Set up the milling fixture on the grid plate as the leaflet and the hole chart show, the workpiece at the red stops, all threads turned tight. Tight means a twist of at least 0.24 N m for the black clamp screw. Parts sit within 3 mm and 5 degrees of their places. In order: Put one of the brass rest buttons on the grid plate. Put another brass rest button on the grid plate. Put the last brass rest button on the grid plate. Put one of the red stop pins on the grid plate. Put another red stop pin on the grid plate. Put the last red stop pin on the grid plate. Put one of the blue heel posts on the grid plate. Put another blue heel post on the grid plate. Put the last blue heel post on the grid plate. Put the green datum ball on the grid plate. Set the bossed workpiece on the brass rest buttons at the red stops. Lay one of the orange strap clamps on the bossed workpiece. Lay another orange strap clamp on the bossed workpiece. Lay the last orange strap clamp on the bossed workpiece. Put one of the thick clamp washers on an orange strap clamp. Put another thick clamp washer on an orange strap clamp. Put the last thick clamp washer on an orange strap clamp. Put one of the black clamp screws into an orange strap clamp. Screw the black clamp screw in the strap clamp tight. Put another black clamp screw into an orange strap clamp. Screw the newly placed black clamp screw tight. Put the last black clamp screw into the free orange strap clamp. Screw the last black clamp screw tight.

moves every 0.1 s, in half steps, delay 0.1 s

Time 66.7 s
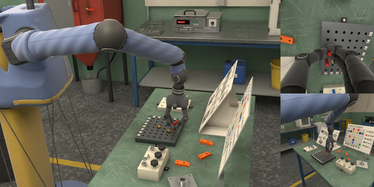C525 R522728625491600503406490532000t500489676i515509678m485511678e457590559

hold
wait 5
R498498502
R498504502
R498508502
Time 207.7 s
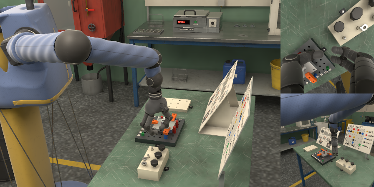C525 R498719595501600499416500446020t500478659i515521660m485520660e428589528

R456496406498484502500
R456496404498486502500
R456498404500486502500
R456498404500486502500e422510458
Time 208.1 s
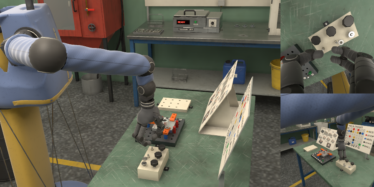C525 R489719573500600499422500437020t500478659i515521660m485520660e410591515

R457502412498488502500
R464510425498492502500
R479522455498494500500
R491526481
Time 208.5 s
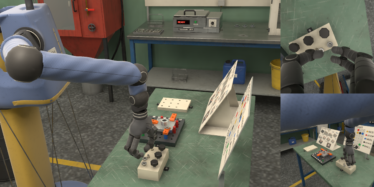C525 R480721555499600500428500431020t500478659i515521660m485520660e394594507

R497516496
R498502502
hold
hold
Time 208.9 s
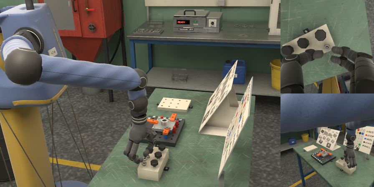C525 R480725554500600499428499430020t500478659i515521660m485520660e393596506

hold
hold
hold
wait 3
R498508502
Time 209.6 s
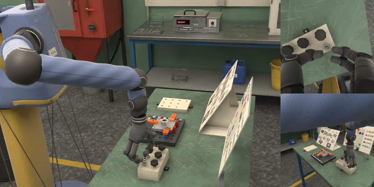C525 R480725554500600499428499430020t500478659i515521660m485520660e393596506

R500518502e506520499
R500522502e506532497
R498520502e504530497
R496514503e504520499
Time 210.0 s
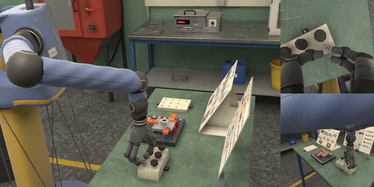C525 R480729553499600499428499430020t500478659i515521660m485520660e394600505

R498510502500500500500
hold
hold
Rt500504500i500496500m500496500
